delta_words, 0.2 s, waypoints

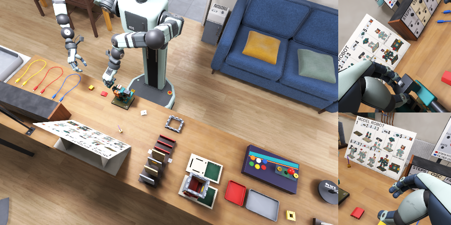R -471 951 768, 53 82 -22, -40 1 -92, 36, tips 13 15 105, 19 64 105, 5 63 106, -8 34 55. L -298 966 676, -2 100 2, 57 0 82, 18, tips 14 -22 104, 20 -54 106, 5 -53 105, -8 -36 47. Base. Camera 1154, 5 89 45, 100 -6 0

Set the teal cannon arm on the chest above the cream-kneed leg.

R right 1 tipaway 0 open 1t500500500i500501500m500500500r500500500 L right 4 down 8 near 2 tipaway 0 close 15t503475490i498515495m499510496r500501501 B500500500
